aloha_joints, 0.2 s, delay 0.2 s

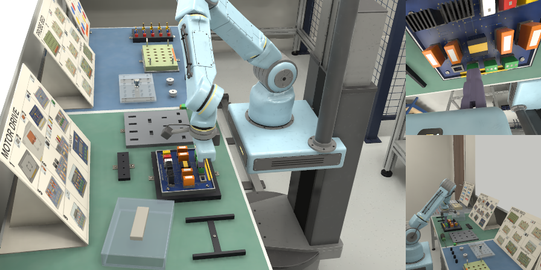R joints -11 43 58 110 -63 64 -105, 359 367 57, 1 0 -100, -1 -100 0, 0. Torso joints 420. Base. Camera 562 1447 852, -16 -83 -54, -99 16 4
[-0.199, 0.745, 1.012, 1.912, -1.096, 1.111, -1.835, 0.00, 0.420, 0.000, 0.000, 0.000]

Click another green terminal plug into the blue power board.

[-0.179, 0.713, 1.026, 1.908, -1.061, 1.133, -1.826, 0.01, 0.419, 0.000, 0.000, 0.000]
